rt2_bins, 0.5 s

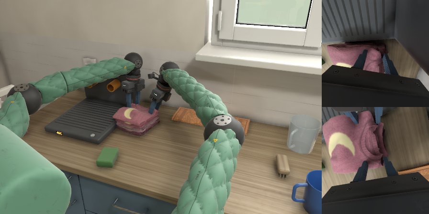R 983 173 80, -6 36 -93, 99 -8 -10, 45. L 995 290 79, -12 0 -99, 95 -30 -11, 45. Camera -114 -372 744, 80 37 -47, 41 -91 -2

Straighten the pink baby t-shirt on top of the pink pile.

0 125 128 128 129 133 128 181 125 128 128 128 133 128 181
